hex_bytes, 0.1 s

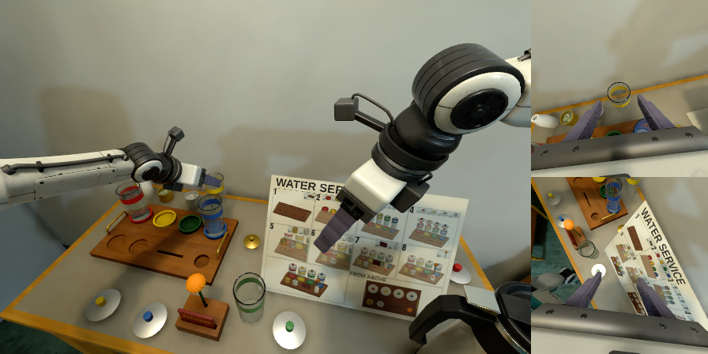R 128 310 254, -18 97 19, 73 0 68, 82. L -190 427 537, 20 71 68, 96 0 -29, 83. Base. Head -14 38. Camera 589, 0 61 79, 100 0 0

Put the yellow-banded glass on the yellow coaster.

8008008008008008005B58008008008008008005A6800800800800800
